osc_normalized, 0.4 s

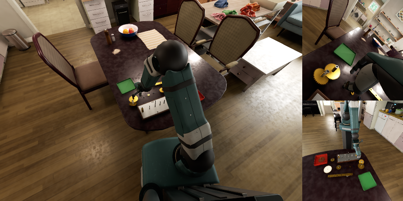R 552 221 135, 1 2 -100, 93 37 1, 16, tips 15 25 124, 15 68 125, 6 44 74. Base. Camera 10 168 863, 54 -4 -84, -8 -100 0

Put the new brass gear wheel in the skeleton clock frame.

[0.214, 0.193, -0.242, -0.021, 0.127, -0.002, 0.64, 0.000, 0.000, 0.000, 0.000, 0.000, 0.000, 0.000, 0.000, 0.000, 0.000, 0.000, 0.000]
